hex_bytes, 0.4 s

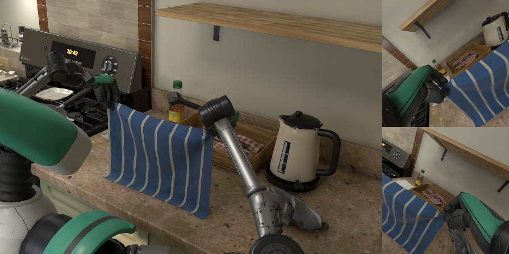R 70 457 963, -9 90 43, 34 -38 86, 0, tips 13 49 121, 18 55 126, 3 53 125, -12 48 122, -28 50 109. L -219 471 1152, 26 95 19, -59 31 -74, 0, tips 16 -44 122, 21 -57 125, 5 -56 124, -13 -52 122, -28 -55 109. Base. Camera 1638, 2 42 91, 100 -4 0

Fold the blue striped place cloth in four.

7568C897486C80A81CFFF8008008008008008008008008008008008008008008007C672F97978C7F97FDFFF800800800800800800800800800800800800800800800800800800
